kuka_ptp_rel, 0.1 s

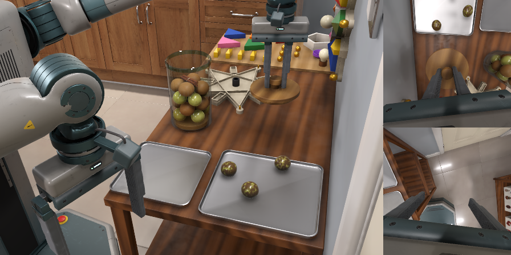R joints 102 41 -86 100 100 -99 77, 605 -220 166, 0 0 -100, -27 -96 0, 128. L joints 109 42 -104 72 103 -93 -43, 710 367 164, 1 0 -100, -95 -31 -1, 31. Torso joints 580. Base. Camera 925 -511 636, -39 73 -56, 90 44 -5

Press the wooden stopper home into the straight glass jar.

L: PTP_REL {A1 1.91, A2 1.24, A3 0.26, A4 2.82, A5 0.92, A6 -1.35, A7 1.74}
L: GRIP(20.7)
